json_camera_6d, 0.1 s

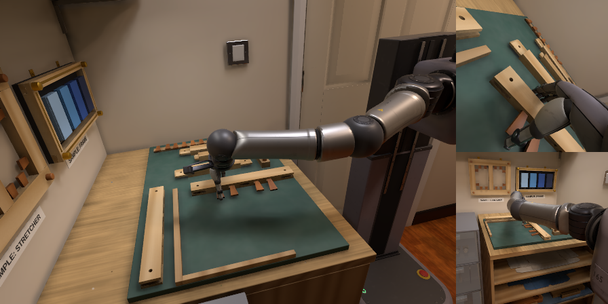R -28 98 719, 8 88 46, -17 -44 88, 81, tips 13 -8 104, 18 89 104, 3 87 105, -10 87 102. Base. Camera 449, -8 -88 -46
{"arm": {"position": [-0.028, 0.098, 0.719], "rotation": [-0.982, 0.146, -0.118, -0.171, -0.443, 0.880], "gripper": 0.081, "thumb": [0.013, -0.008, 0.104], "index": [0.018, 0.089, 0.104], "middle": [0.003, 0.087, 0.105], "ring": [-0.010, 0.087, 0.102]}, "base": [0.000, 0.000, 0.000]}

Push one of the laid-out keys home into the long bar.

{"arm": {"position": [-0.027, 0.101, 0.719], "rotation": [-0.977, 0.158, -0.140, -0.200, -0.477, 0.856], "gripper": 0.081, "thumb": [0.013, -0.009, 0.104], "index": [0.018, 0.087, 0.105], "middle": [0.003, 0.087, 0.105], "ring": [-0.010, 0.088, 0.102]}, "base": [0.000, 0.000, 0.000]}
